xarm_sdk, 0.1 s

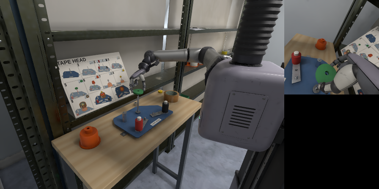R 438 -251 1056, -27 32 -91, 76 65 0, 34, tips 13 7 104, 12 70 105, 5 38 53, -8 37 47. Base. Camera 148 439 1370, 33 -85 -41, -93 -37 2
arm.set_servo_cartesian([438.1, -250.9, 1056.3, 179.8, -24.9, 130.7])
arm.set_gripper_position(363)
arm.move_thumb(12.9, 7.0, 104.3)
arm.move_index(12.0, 70.0, 105.2)
arm.move_middle(5.2, 37.9, 53.0)
arm.move_ring(-8.3, 36.5, 46.7)
base.move(0.0, 0.0, 0.0)

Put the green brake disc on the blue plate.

arm.set_servo_cartesian([438.6, -250.6, 1049.6, 179.8, -24.8, 130.7])
arm.set_gripper_position(200)
arm.move_thumb(13.1, 19.1, 103.4)
arm.move_index(14.0, 57.7, 104.2)
arm.move_ring(-8.2, 36.5, 46.6)
